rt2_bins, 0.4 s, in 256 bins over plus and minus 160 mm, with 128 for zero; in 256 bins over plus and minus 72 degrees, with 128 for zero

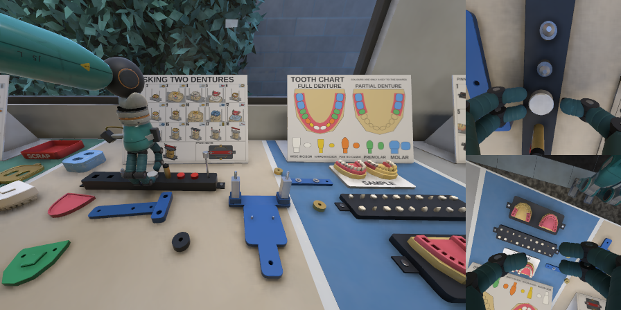R 328 -363 1102, 0 0 -100, -40 92 0, 35, tips 0 -27 130, 12 25 131, -12 25 131. L 538 212 828, 0 -1 -100, 100 2 0, 37, tips 0 27 130, 12 -26 131, -12 -27 131. Base. Head 0 28. Camera 199 0 1072, 88 0 -47, 0 -100 0

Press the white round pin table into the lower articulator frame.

0 128 128 128 128 128 128 184 128 128 128 128 128 128 128 128 128 128 128 128 128 128 128 209 128 127 128 128 132 128 128 132 128 128 128 128 128 128
